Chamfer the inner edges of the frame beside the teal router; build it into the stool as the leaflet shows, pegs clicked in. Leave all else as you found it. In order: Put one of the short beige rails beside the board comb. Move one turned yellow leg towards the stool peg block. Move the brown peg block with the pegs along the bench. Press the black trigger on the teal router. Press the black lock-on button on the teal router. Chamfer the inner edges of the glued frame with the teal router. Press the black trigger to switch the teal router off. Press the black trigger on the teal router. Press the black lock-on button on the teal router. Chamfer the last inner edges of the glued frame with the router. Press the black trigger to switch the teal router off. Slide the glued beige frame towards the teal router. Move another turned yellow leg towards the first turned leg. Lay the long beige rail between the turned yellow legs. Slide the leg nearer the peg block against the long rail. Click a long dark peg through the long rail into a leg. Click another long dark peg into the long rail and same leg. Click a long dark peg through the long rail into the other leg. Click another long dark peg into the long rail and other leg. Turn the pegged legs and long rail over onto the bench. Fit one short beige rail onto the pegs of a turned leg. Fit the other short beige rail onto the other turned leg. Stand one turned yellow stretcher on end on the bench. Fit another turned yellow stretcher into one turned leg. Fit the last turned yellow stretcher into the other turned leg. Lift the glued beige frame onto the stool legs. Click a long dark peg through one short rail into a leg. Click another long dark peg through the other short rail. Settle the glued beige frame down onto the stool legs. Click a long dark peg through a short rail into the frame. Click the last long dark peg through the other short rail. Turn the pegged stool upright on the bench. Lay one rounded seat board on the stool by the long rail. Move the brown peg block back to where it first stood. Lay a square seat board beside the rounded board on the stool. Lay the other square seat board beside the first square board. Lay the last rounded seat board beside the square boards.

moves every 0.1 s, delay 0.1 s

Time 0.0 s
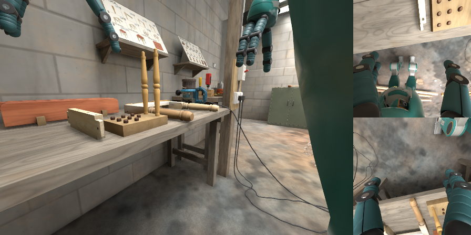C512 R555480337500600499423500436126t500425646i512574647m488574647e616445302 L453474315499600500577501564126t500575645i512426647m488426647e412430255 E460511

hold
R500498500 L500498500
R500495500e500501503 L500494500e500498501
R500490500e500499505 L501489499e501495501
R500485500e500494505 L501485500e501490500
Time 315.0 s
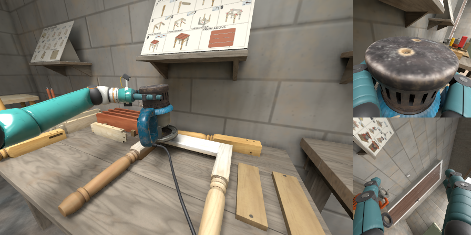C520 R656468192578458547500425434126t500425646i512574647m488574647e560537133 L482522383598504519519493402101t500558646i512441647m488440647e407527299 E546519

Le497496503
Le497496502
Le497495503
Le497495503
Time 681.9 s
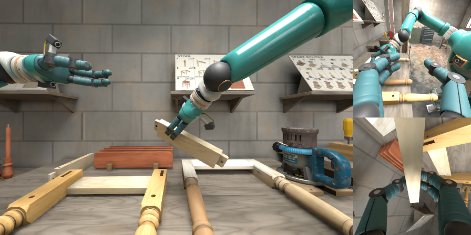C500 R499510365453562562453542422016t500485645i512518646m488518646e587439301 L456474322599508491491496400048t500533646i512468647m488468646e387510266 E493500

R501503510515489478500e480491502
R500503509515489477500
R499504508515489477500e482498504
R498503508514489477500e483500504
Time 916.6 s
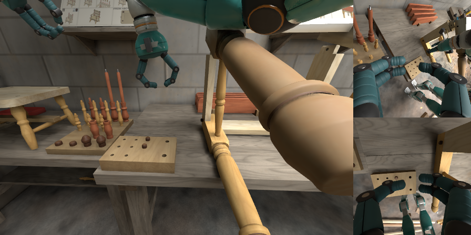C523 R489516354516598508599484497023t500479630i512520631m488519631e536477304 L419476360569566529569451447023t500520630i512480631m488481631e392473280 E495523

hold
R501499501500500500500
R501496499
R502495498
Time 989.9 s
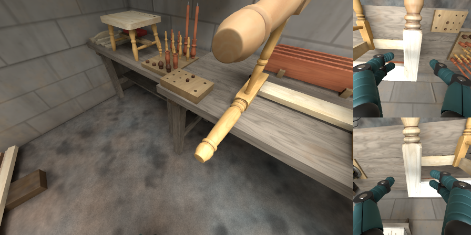C548 R629478289514598515424500565072t500455646i512543646m488544646e616445209 L562479342514598515424501565071t500545645i512456646m488456647e487449316 E534548

hold
B500502499
B500504498
B500506497
B500508495
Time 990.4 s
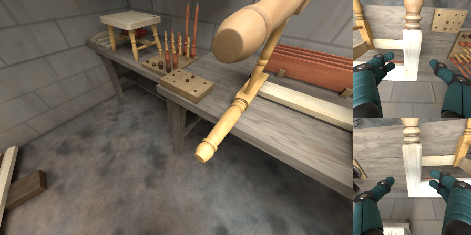C548 R629478289514598515424500565072t500455646i512543646m488544646e615445210 L563479342514598516424500565071t500545645i512456646m488456647e487449316 E534548

B499511494
B499513492
B499516491
B500518490
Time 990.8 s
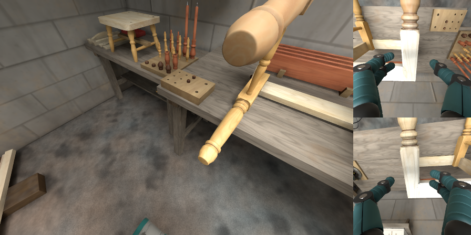C548 R629478289514598515424500565072t500455646i512543646m488544646e616445209 L563479342514598516424500565071t500545645i512456646m488456647e487449316 E534548

B500520489
B499522487
B499524486
B499526485
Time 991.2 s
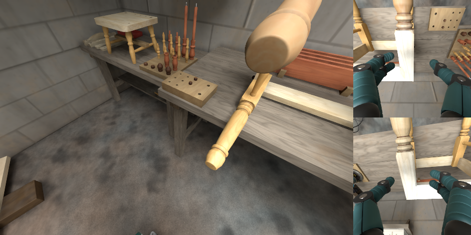C548 R629478289514598515424500565072t500455646i512543646m488544646e615445209 L563479342514598516424500565071t500545645i512456646m488456647e487449316 E534548

B499528484
B499529483
B499530483
B499532482
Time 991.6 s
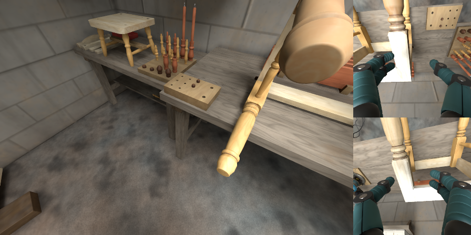C548 R629478289514598515424500565072t500455646i512543646m488544646e616445209 L563479342514598516424500565071t500545645i512456646m488456647e487449316 E534548

B499534480
B499535479
B499537479
B499537479
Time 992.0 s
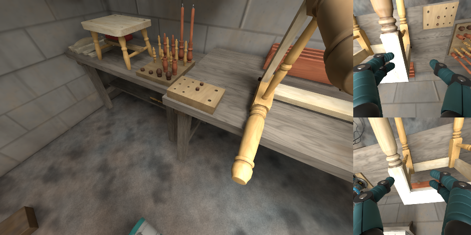C548 R629478289514598515424500565072t500455646i512543646m488544646e616445209 L563479342514598516424500565071t500545645i512456646m488456647e487449316 E534548

B499537479
B499538478
B499539478
B499539477
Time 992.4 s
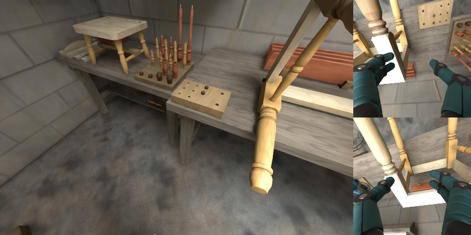C548 R629478289514598515424500565072t500455646i512543646m488544646e616445209 L563479342514598516424500565071t500545645i512456646m488456647e487449316 E534548

B499540477
B499540477
B499539478
B499538478
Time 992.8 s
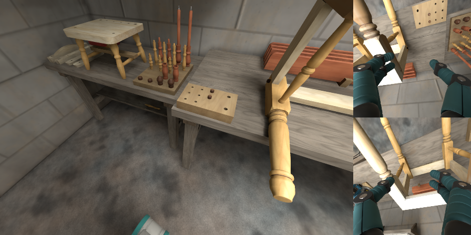C548 R629478289514598515424500565072t500455646i512543646m488544646e616445209 L563479342514598516424500565071t500545645i512456646m488456647e487449316 E534548

B499538478
B499538478
B499537478
B499536479
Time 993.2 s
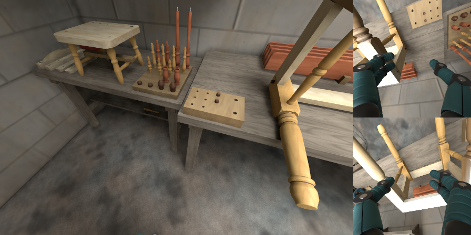C548 R629478289514598515424500565072t500455646i512543646m488544646e616445209 L563479342514598516424500565071t500545645i512456646m488456647e487449316 E534548

B499535480
B498534481
B498533481
B499531482
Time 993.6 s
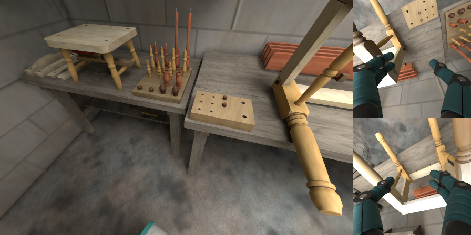C548 R629478289514598515424500565072t500455646i512543646m488544646e616445209 L563479342514598516424500565071t500545645i512456646m488456647e487449316 E534548

B500529483
B499528484
B499527485
B499525486
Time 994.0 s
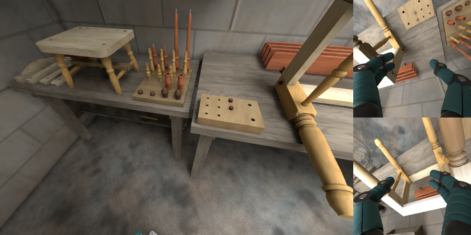C548 R629478289514598515424500565072t500455646i512543646m488544646e616445209 L563479342514598516424500565071t500545645i512456646m488456647e487449316 E534548

B499522487
B499520488
B500518489
B500516491
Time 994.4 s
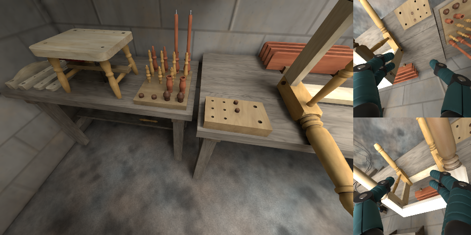C548 R629478289514598515424500565072t500455646i512543646m488544646e616445209 L563479342514598516424500565071t500545645i512456646m488456647e487449316 E534548

B499514492
B499512494
B499509495
B500506496
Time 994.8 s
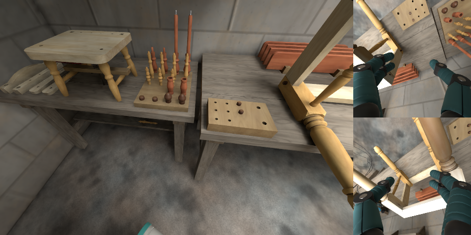C548 R629478289514598515424500565072t500455646i512543646m488544646e616445209 L562479342514598516424500565071t500545645i512456646m488456647e487449316 E534548

B500504497
hold
hold
hold
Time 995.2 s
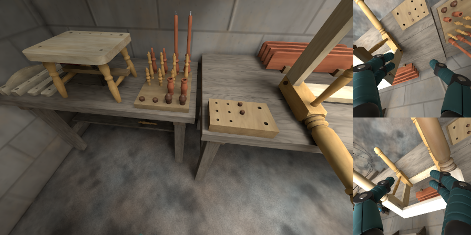C548 R629478289514598515424500565072t500455646i512543646m488544646e616445209 L563479342514598516424500565071t500545645i512456646m488456647e487449316 E534548

hold
hold
hold
Lt500504502i500496501m500496501
Lt500514503i500487502m500487502
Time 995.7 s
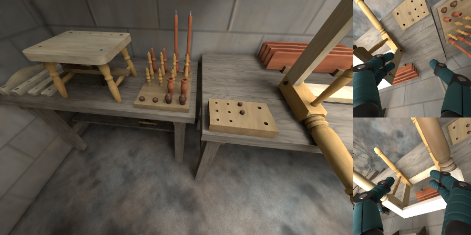C548 R629478289514598515424500565072t500455646i512543646m488544646e616445209 L563479342514598516424500565072t500545645i512456646m488456647e487449316 E534548

Lt500523502i500481502m500479502
Lt500521500i500475499m500479500
Lt500518497i500481498m500482498
Lt500509498
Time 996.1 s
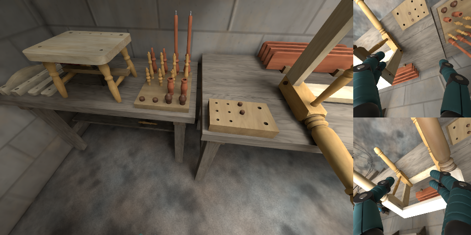C548 R629478289514598515424500565072t500455646i512543646m488544646e616445209 L563479342514598516424500565118t500569647i512433648m488434649e487449316 E534548

hold
hold
L499514498499497500500t500497500i500503500m500503500
L498529496498493500500t500488500i500512500m500511500
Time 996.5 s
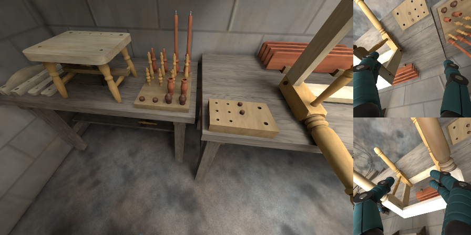C548 R629478289514598515424500565072t500455646i512543646m488544646e616445209 L563480342514598516424500565126t500575646i512426647m488427647e487449316 E534548

L497542495497489500500
L496549494496487500500t500490499i500511499m500510499
L495554493495487500500t500493499i500510499m500510499
L496554493495487499500t500494500i500511500m500510500
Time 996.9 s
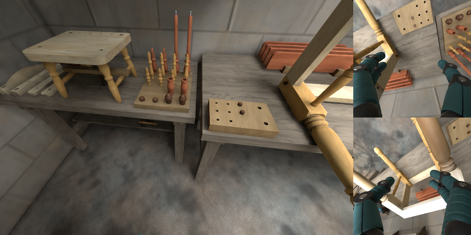C548 R629478289514598515424500565072t500455646i512543646m488544646e616445209 L561500340511599512414503551105t500562646i512440647m488440647e484460318 E534548

L496554493496486499500t500494500i500512500m500511500
L496552493496486500500t500494500i500513498m500512499
L495553493495486500500t500493500i500512494m500511496
L496553493496487500500t500492500i500513487m500512490
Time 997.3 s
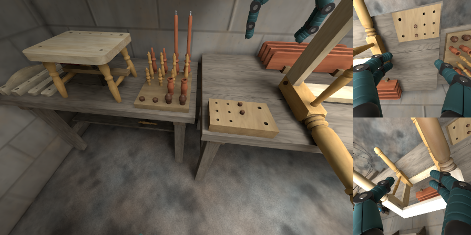C548 R629478289514598515424500565072t500455646i512543646m488544646e616445209 L559523336510599508405507531083t500554646i512455645m488454646e481475318 E534548

L496555495496488500500t500491499i500512486m500513485e495526494
L497553496497490499500t500491496i500511490m500511488e497523493
L498554497t500491492i500510496m500510493
L499552498500499500500t500491489i500510499m500510498
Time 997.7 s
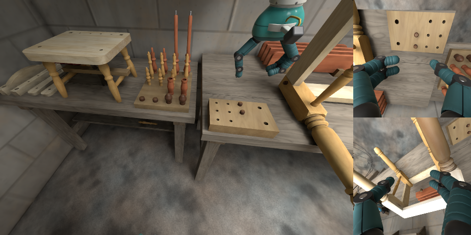C548 R629478289514598515424500565072t500455646i512543646m488544646e616445209 L558548334509599504401509514056t500544643i512471631m488469632e480487315 E534548

L499544499t500488488i500505500m500506500
L500531500t500490491i500505500m500505500
L500517501t500492495i500503500m500505500
L500505500t500494499
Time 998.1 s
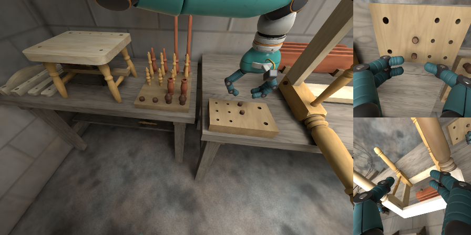C548 R629478289514598515424500565072t500455646i512543646m488544646e616445209 L557565334509600504401508514035t500530630i512478631m488477631e482495310 E534548

L500500500t500495500
Lm500500499
L500501500t500495499i500502499m500502499
L499505501t500499500i500501500m500501500
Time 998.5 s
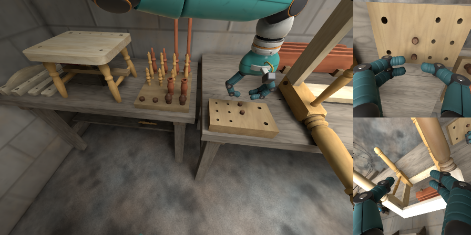C548 R629478289514598515424500565072t500455646i512543646m488544646e616445209 L557565334509600504401508514027t500525630i512480631m488481630e482495309 E534548

L498509501t500496498i500503498m500503499
L498514501t500498500i500499500m500499500
L498516501
L498514500m500498501
